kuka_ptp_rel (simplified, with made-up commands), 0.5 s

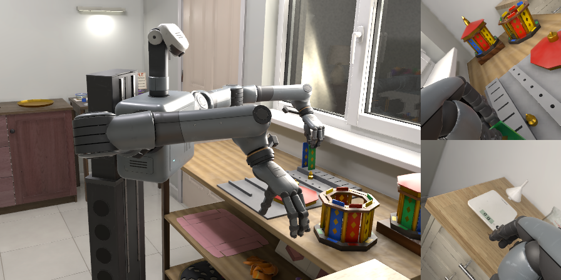R joints 47 102 -36 119 -107 77 -111, 500 -328 227, 0 0 -100, 85 -53 0, 96, tips 17 -13 122, 29 106 123, 6 107 125, -18 107 121. L joints 33 88 -30 51 132 -79 -77, 503 634 143, 8 -7 -99, -71 70 -11, 1, tips 17 -37 124, 24 -54 125, 6 -54 125, -13 -40 66. Torso joints 609. Base. Camera 601 -1248 665, -28 92 -27, 96 29 2

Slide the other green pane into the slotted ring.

R: PTP_REL {A1 -0.07, A2 0.19, A3 0.01, A4 0.07, A5 0.11, A6 -0.16, A7 0.01}
L: PTP_REL {A1 0.22, A2 1.60, A3 0.72, A4 0.97, A5 0.30, A6 -1.03, A7 1.25}
L: GRIP(0.0)
L: SET_thumb({thumb_x 2.9, thumb_y -19.7, thumb_z -11.5})
L: SET_index({index_x -1.2, index_y 9.7, index_z -4.9})
L: SET_middle({middle_x 0.0, middle_y 8.8, middle_z -5.5})
L: SET_ring({ring_x 0.0, ring_y -0.1, ring_z -4.8})
